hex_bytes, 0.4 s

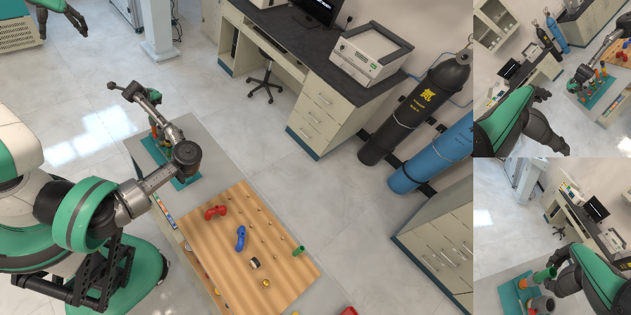R -253 879 829, 2 100 3, 27 -3 96, 17, tips 14 30 124, 24 63 125, 6 62 125, -10 43 56, -22 42 51. L -475 546 795, 0 100 0, -92 0 -38, 96, tips 15 12 123, 21 -106 124, 4 -106 125, -13 -107 122, -28 -104 102. Base. Camera 1111, 12 82 56, 99 -15 0

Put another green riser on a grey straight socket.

7FF8047E9800800800C027F473C82A80B87781580387C824800800800800800800800800800800800800000800800800800800800800800800800800800800800800800800800
